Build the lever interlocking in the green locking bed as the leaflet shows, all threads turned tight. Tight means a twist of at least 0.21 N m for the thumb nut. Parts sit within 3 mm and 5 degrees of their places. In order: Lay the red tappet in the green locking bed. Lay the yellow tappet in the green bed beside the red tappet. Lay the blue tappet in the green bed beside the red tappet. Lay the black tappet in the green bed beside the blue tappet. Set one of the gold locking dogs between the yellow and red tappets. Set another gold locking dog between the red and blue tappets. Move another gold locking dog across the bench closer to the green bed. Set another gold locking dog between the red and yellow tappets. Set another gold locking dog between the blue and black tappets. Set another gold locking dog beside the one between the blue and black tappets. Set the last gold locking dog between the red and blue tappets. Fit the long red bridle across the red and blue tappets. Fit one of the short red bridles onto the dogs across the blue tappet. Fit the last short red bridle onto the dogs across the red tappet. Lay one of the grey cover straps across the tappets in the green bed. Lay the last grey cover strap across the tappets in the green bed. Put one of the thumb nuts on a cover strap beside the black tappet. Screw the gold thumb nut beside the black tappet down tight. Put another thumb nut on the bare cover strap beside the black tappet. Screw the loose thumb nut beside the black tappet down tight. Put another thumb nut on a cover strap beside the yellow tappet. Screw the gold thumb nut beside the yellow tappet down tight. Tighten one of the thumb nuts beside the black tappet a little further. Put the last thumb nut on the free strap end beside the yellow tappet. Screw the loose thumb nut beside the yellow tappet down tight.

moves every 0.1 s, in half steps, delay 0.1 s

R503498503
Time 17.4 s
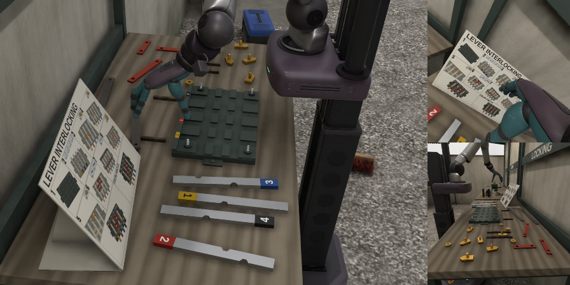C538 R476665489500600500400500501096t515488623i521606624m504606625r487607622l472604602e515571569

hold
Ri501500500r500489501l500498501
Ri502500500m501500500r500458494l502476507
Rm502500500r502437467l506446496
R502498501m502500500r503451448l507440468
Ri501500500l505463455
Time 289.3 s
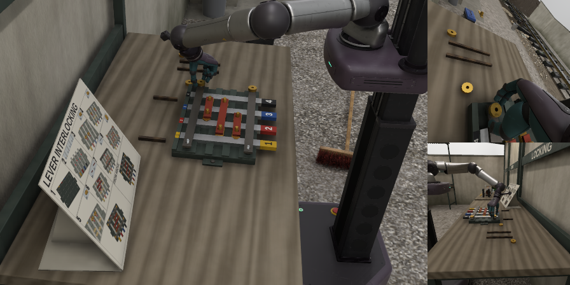C538 R498724629500600501564499576035t515521624i524572625m506571625r490540566l478539559e541632552

Ri500496500m500495500
Rt500503500i500496500m500495500
Rt500503500i500496500m500495500
Rt500503500i500496500m500500499
Rt500503500i500495500m500501499
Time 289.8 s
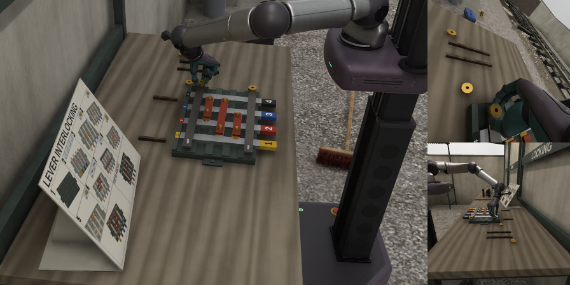C538 R498724629500600500564500577025t515526624i524566626m506567625r490540566l478539559e541632552

Ri500498500m500496499
R502500501499530502500t501510497i499495498m500491498r500500498l501501498
R501500503499574502500t501514496i498493497m500490497r500500497
R501500503497612501500t501515496i498492498m499490497l501501497
R501500503498632499500t501513497i499493498m499491497r500500497
R504500502498640499500t501515496i499492498m500490497r500500497l500500498
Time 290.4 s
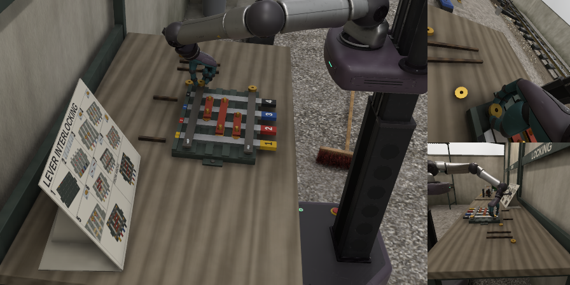C538 R498724629499600500590501544022t515528624i523565625m506565625r490540563l479540556e535635565

R504500502497642501500t502517495i499491497m500489496l500500498
R502500501497642501500t502520494i499490497m500488495r500500497l500501498
R502500501497642501500l500501498
R502498501496644500500r500501497l500501498
R502498501497644501500m499489496l500501498
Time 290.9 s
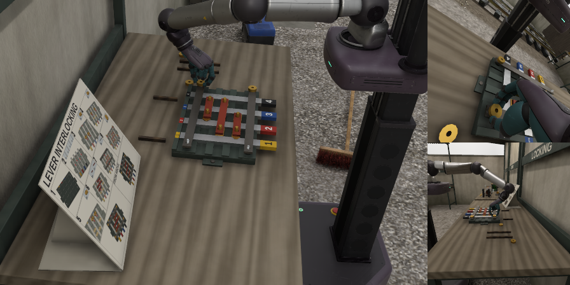C538 R498724629499600501585501448021t515528624i524564625m507564625r490540559l478541553e530633587

R502500501497644501500
R500498500497642501500t502514496i498495498m499492497r500501498l500501499
R500500500497642501500
R500500500497642501500r500501499
R501498498497642501500r500501499
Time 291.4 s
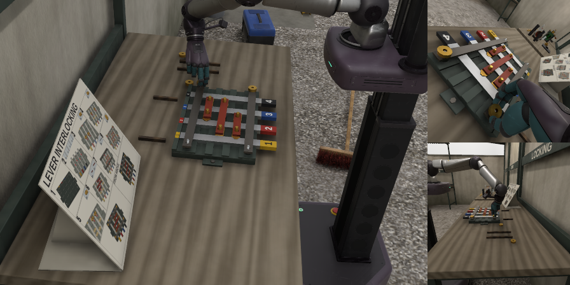C538 R498724629500600500499500400022t516528624i524565625m506564625r490542556l478542551e530623593

R501498498499642502500t500515496e516440465
R501498498499642502500t500517495i499492498m500491497
R500498500499642502500t500520494
R500498500499642502500t501521493i499492498m500490496e527446431
R500498500499642502500
